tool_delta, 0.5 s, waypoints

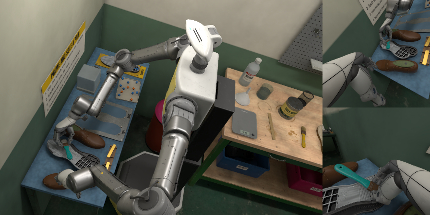R -192 1383 786, 18 87 -46, -93 -1 -38, 22, tips 16 32 133, 26 70 135, 8 70 135, -11 46 60. L -98 1236 491, 13 98 -12, 72 -18 -67, 86, tips 10 0 134, 25 -102 136, 7 -102 136, -11 -103 131. Base. Camera 1439, 18 76 62, 97 -24 0

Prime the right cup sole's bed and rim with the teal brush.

R569439535515500474485t499541481i496477491m497481492r500499501 L500500500500500500501t500500500i500500500m500500500r500501500 B500500500
